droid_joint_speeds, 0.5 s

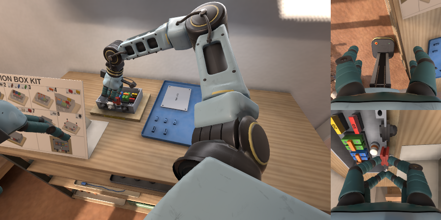R joints -45 124 27 90 -64 48 85, 563 -385 119, 33 11 -94, -33 94 -1, 10, tips 18 -16 130, 19 11 129, -19 5 127, -19 -6 127. L joints 115 6 -89 84 -66 96 -11, 409 -53 266, 0 0 -100, 0 -100 0, 112, tips 19 66 131, 19 -66 131, -19 -66 131, -19 66 131. Torso joints 691. Base. Head -59 45. Camera 96 -72 544, 36 -60 -71, -86 -51 0

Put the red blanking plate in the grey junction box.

[0.01, 0.04, -0.06, 0.06, -0.11, -0.08, 0.11, 1.00, 0.000, 0.000, 0.000, 0.000, 0.000, 0.000, 0.000, 0.000, 0.000, 0.000, 0.000, 0.000, 0.00, 0.00, 0.00, 0.00, 0.00, 0.00, 0.00, 0.00, 0.000, 0.000, 0.000, 0.000, 0.000, 0.000, 0.000, 0.000, 0.000, 0.000, 0.000, 0.000, 0.000, 0.000, 0.000, 0.000, 0.00, 0.00]
